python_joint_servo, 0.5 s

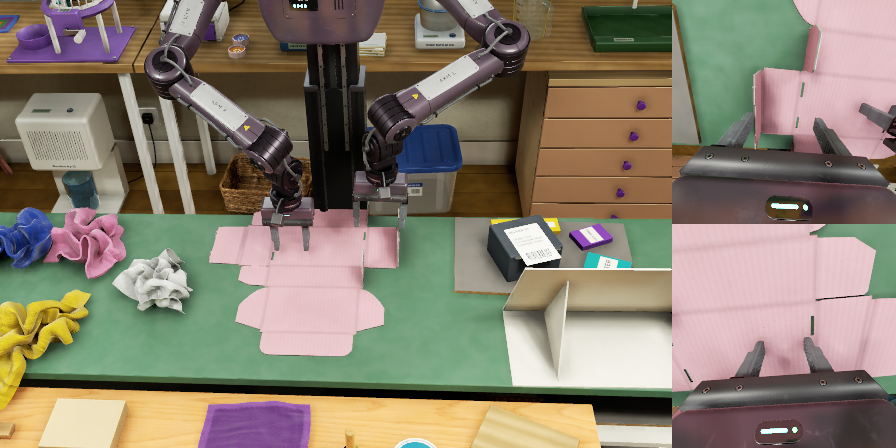R joints 61 18 -91 75 -72 -23 142, 454 -58 15, 0 0 -100, 1 -100 0, 56. L joints 65 38 -87 94 -76 -18 143, 445 140 79, 0 -5 -100, 1 -100 5, 86. Torso joints 821. Base. Camera 1764 205 1203, -76 -9 -65, -8 100 -5
right.servo_j([1.073, 0.323, -1.595, 1.301, -1.253, -0.404, 2.480])
right.gripper.move(0.056)
left.servo_j([1.143, 0.657, -1.523, 1.634, -1.328, -0.321, 2.500])
left.gripper.move(0.086)
torso.move(0.821)
base.move(0.000, 0.000, 0.000)

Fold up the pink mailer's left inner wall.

right.servo_j([1.061, 0.316, -1.605, 1.279, -1.229, -0.404, 2.464])
left.servo_j([1.122, 0.533, -1.566, 1.542, -1.264, -0.339, 2.516])
torso.move(0.819)
